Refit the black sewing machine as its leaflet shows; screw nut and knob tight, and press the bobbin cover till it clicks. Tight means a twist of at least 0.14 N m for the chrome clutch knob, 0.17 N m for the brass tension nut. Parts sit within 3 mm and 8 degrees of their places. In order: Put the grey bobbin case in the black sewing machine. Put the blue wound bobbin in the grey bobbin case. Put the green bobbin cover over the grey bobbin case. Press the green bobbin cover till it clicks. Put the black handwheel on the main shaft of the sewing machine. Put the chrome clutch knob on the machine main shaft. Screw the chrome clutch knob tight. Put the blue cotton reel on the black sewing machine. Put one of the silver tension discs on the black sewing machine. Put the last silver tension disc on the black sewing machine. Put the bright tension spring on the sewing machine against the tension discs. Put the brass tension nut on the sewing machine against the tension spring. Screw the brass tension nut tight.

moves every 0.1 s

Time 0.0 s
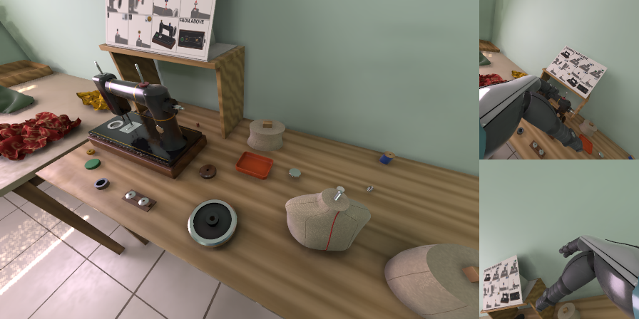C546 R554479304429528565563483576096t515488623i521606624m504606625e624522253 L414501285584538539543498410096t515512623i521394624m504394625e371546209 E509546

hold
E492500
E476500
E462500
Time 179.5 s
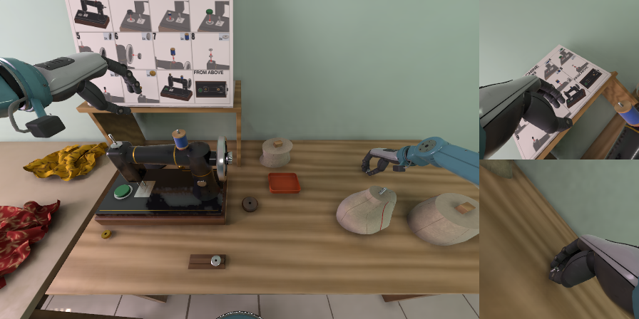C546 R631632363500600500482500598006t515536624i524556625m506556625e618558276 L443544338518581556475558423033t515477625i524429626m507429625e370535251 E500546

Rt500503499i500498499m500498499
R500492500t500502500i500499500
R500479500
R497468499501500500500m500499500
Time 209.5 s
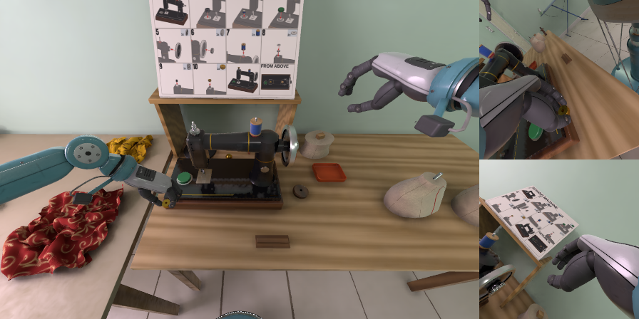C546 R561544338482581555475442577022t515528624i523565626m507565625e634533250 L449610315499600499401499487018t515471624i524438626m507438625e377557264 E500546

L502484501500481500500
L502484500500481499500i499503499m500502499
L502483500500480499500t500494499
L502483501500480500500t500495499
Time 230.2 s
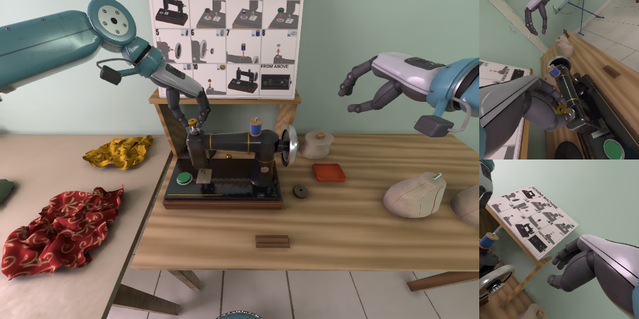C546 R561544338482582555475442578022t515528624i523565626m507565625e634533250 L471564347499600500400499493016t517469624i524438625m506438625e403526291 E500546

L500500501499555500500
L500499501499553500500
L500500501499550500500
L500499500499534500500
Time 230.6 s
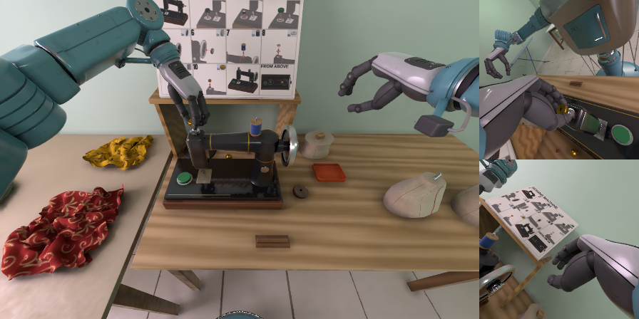C546 R561544338482581555475442577022t515528624i523565626m507565625e634533250 L471564347500600500421500562016t516469624i525438625m506438625e426528301 E500546

Lt499482494i497511496m500510496
hold
L500499500500500501500
hold
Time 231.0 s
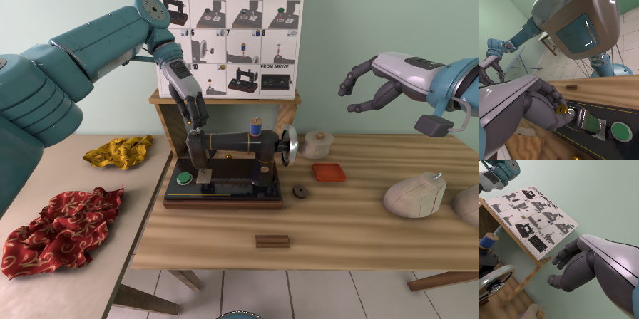C546 R561544338482581555475442577022t515528624i523565626m507565625e634533250 L471564347500600500425500566016t516469624i524438625m506438625e432528302 E500546

hold
L500500500t499489497i499506498m500506498
L500500500499495500500t500498500i500501500m500501500
L500500501500479501500t500501500i500499500m500499500e469500493
L499500501500461501500t500501500i500498500m500498500
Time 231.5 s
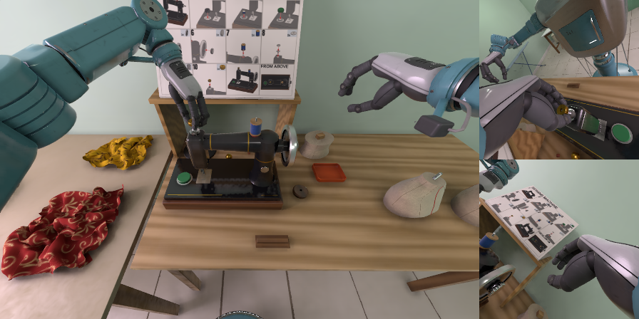C546 R561544338482581555475442577022t515528624i523565626m507565625e634533250 L471564347500600500421500562018t516471624i524437625m506437625e426528301 E500546

L499500500500450500500t500501500i500498500m500498500e438496479
L499500500500445499500t500502500i500498500m500498500
L500500499500444499500t500504500i499497500m500496500
L500500499500444499500t500503500m500497500e465482475
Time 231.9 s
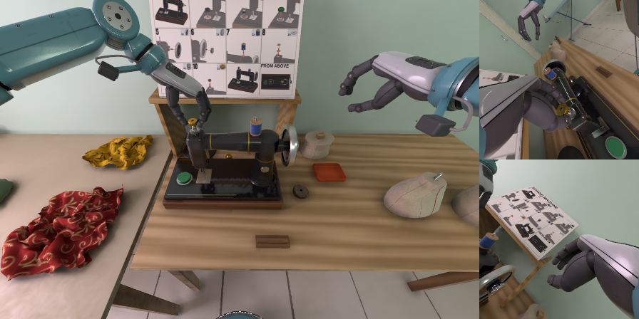C546 R561544338482581555475442577022t515528624i523565626m507565625e634533250 L471563347498600500401498485024t515473624i524433625m506434625e404525292 E500546

Re500501500 L500500499500447499500m500497500e478470476
L500500500500450499500t500501500i500499500
L501500500500452499500
L501501500501452500500e511466491
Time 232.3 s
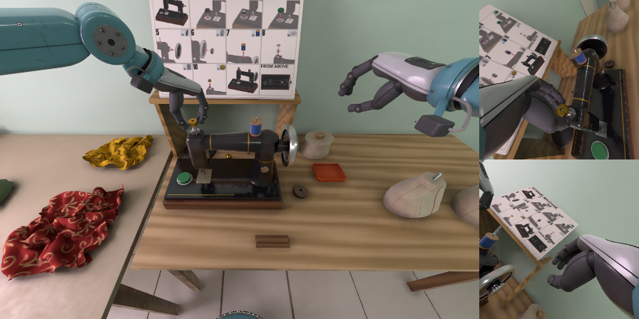C546 R561544338482581555475442577022t515528624i523565626m507565625e634533250 L471564347499600499436499423029t515475624i523431625m506431626e399513284 E500546

L500500500501452500500t500501500
L500499500500449500500
L500500500500445500500e541475508
L500500501501443500500
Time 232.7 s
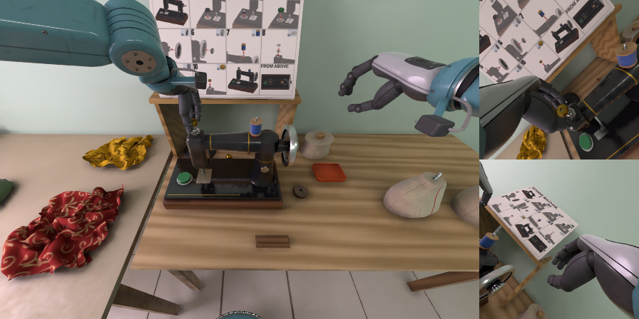C546 R561544338482582555475442577022t515528624i523565626m507565625e634533250 L471564347500600499504499400029t515475624i523431625m506431626e411501285 E500546

L501499501501443501500
L500500500500443501500e555494514
L501500499500443500500
L501500499500443500500
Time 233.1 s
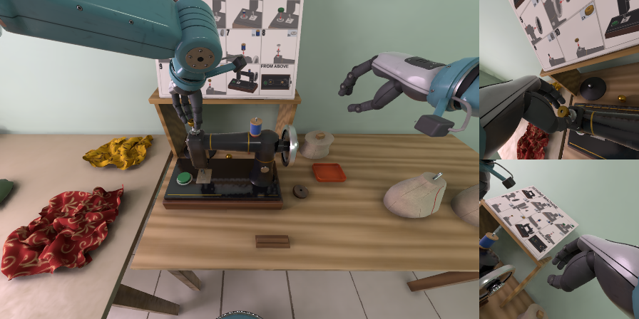C546 R561544338482581555475442577022t515528624i523565626m507565625e634533250 L471563347500600500576500435030t515476624i523431625m506431626e431498290 E500546

L501501499499443501500
L501501499499443501500
L501501499500445500500
L501501499500462500500
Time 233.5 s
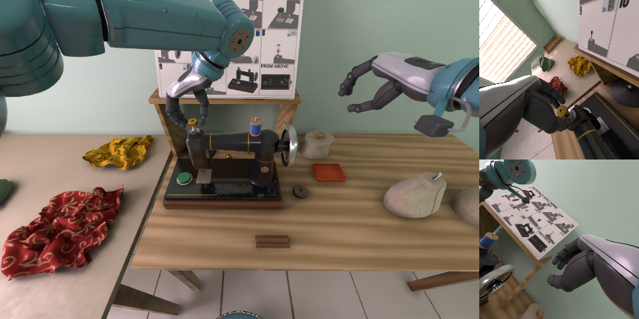C546 R561544338482582555475442578022t515528624i523565626m507565625e634533250 L471563347500600500599500511030t515476624i523431625m506431626e449508296 E500546

L500501500500484501500
L500500500
hold
hold
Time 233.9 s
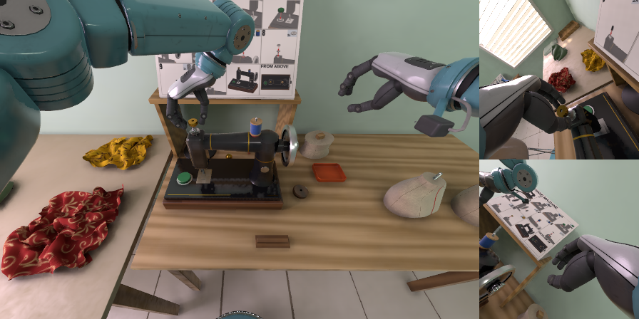C546 R561544338482581555475442577022t515528624i523565626m507565625e634533250 L471564347499600500597501525030t515476624i523431625m506431626e453511297 E500546

Lt500496500i500505500m500505500
L500500500500501500500t500495500e497502501
L500500500500502500500i500505500m500506500e496503502
L499500500500502500500t500496500i500505500m500505500
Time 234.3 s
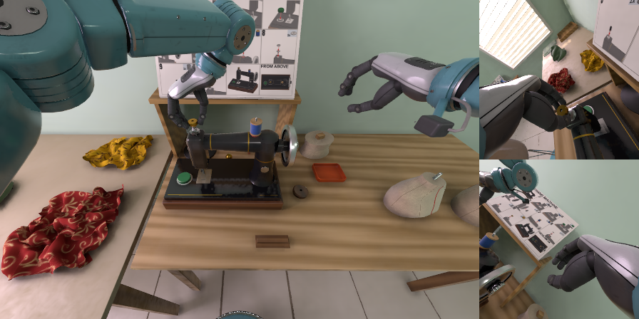C546 R561544338482582555475442577022t515528624i523565626m507565625e634533250 L471564347499600500597501523021t515472624i523436626m506436626e452511297 E500546

L499500500500502500500t500496499i500502499m500502499
L500500500500505499500t501487496i499505498m500505497
L500500501500524499500t502478493i499508497m499508496
L499500500500544500500t502478493i499510497m499509496
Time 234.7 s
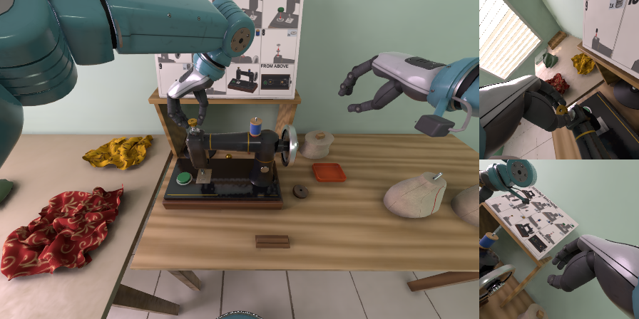C546 R561544338482581555475442577022t515528624i523565626m507565625e634533250 L471564347500600500600500509017t516470624i523438625m506437625e448509297 E500546

L499500500500554500500t501478493i499511497m500511496
L499500500499556500500
L499500500499556500500m500510496
L499500500500556499500i498508497
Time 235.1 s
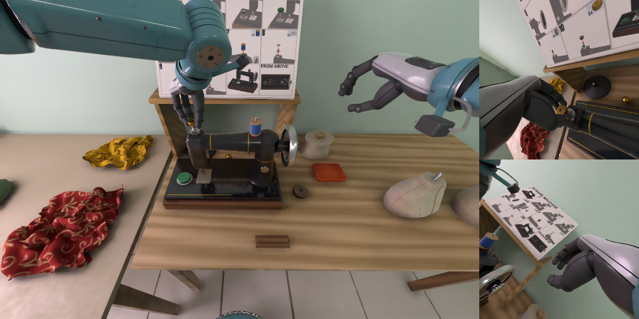C546 R561544338482581555475442577022t515528624i523565626m507565625e634533250 L471564347499600499576500435016t517470624i524439625m506438625e430503293 E500546

L499500500500557499500t499479493m499509496e446503486
L498500500499557499500
L498500500499556500500t499481493
L498500500500556499500e457521487
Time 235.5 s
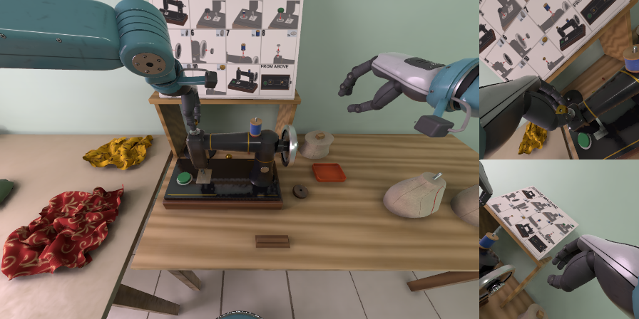C546 R561544338482581555475442577022t515528624i523565626m507565625e634533250 L472564347499600499495499400016t517469624i524439625m506438625e409507287 E500546

L498500500500554499500
L498500501500551499500t498481493
L498500501499548499500
L498500502499546499500e495521506
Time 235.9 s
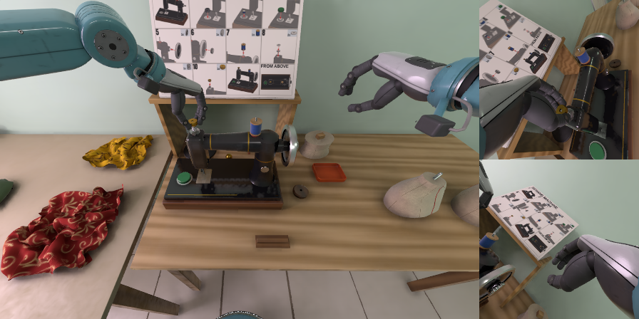C546 R561544338482581555475442577022t515528624i523565626m507565625e634533250 L471564346499600499430499429016t517469624i524438625m506437625e398517285 E500546

L498500502500546499500t498480493i499510497m500511496
L499499502500549499500
L499500502499553500500i498510497e526520522
L500500502499555500500
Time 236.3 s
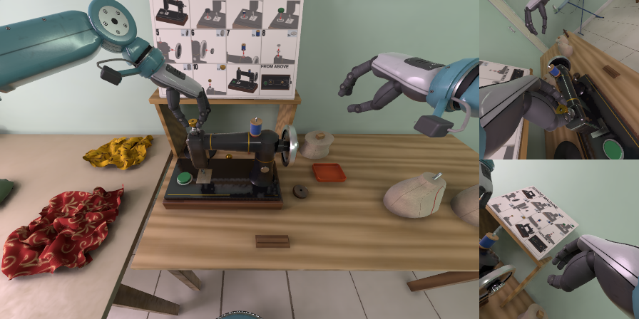C546 R561544338482582555475442578022t515528624i523565626m507565625e634533250 L471564347499600500400499493016t517469624i524438625m506437625e403525291 E500546

L500500502499555499500t498481494
L500500501499553499500t497482494i498510497m500510496
L500500501499550500500i498510497
L500500501500534500500t497483494i498509497
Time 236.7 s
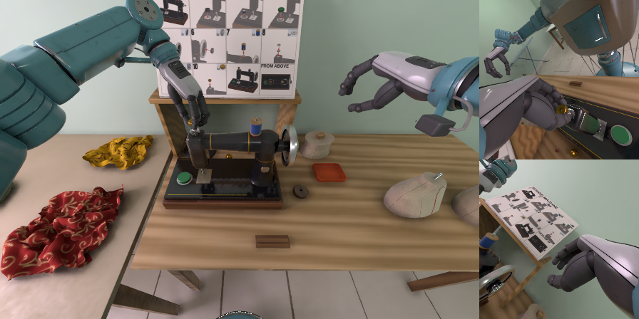C546 R561544338482581555475442577022t515528624i523565626m507565625e634533250 L471563347500600500421500561016t516469624i524438625m506437626e426528301 E500546

L501500501500515500500t498484495m500510496
hold
Lt497485495
Li499508497m500509496
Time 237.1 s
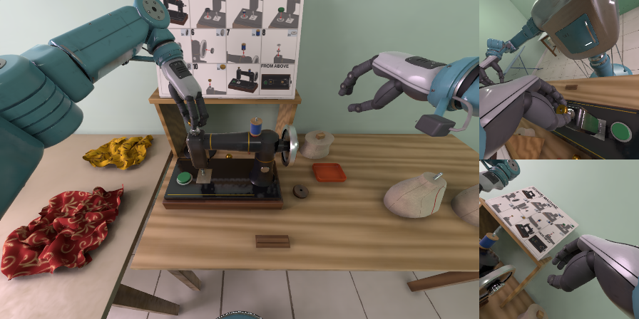C546 R561544338482581555475442577022t515528624i523565626m507565625e634533250 L471563347500600500425500566016t516469624i524438625m506437626e432528302 E500546

Lt498491497i499505498m500506497
L501500501499499500500t500498500i500501500m500501500
L501500501500491501500t500501500i500499500m500499500e487497496
L500501501500472501500t500501500i499499500m500499500
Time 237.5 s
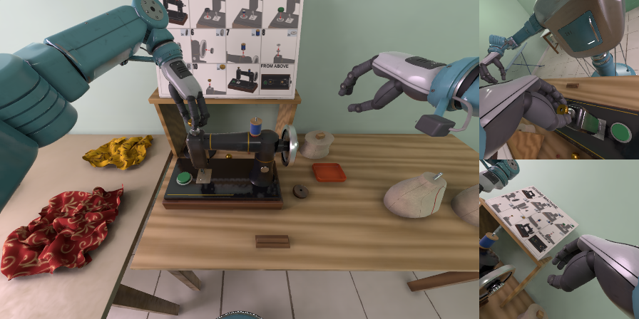C546 R561544338482581555475442577022t515528624i523565626m507565625e634533250 L471564347499600500422499563019t516471624i524436626m506436626e430528302 E500546

L499501500500455500500t500502500i499499500m500498500e439497483
L499500500500446499500t500502500i499498500m500497500
L500499500500443499500t500504500i500495500m500495500
L500500500500444499500t499504500
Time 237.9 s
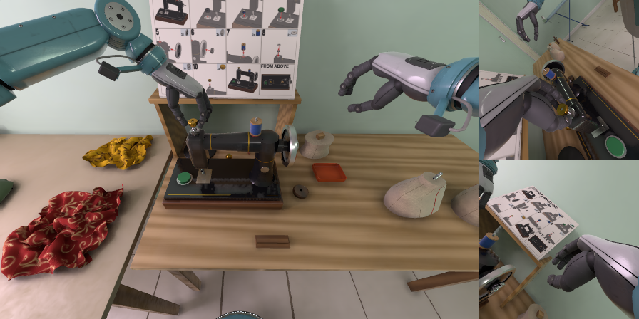C546 R561544338482581555475442577022t515528624i523565626m507565625e634533250 L471564347498600500400498497025t516473624i524433626m506433626e407526293 E500546

L501500499500445499500e470476475
L501500499500448499500m501500500
L501499499501451499500i500501500e495466483
L500500500501452499500i500501500
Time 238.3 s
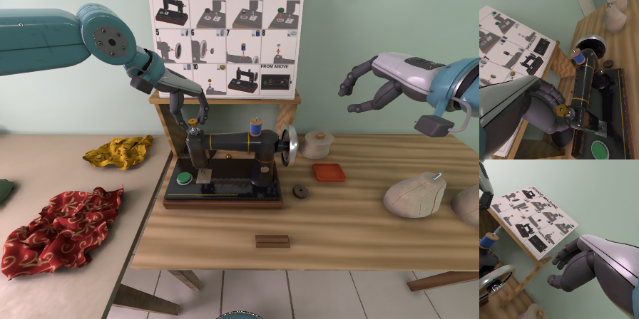C546 R561544338482581555475442577022t515528624i523565626m507565625e634533250 L471564347498600499429498430030t515476624i524430626m506431626e399515285 E500546

L500500500501452499500
L500500500500451499500e525470500
L501500501500448500500
L501499501501445500500
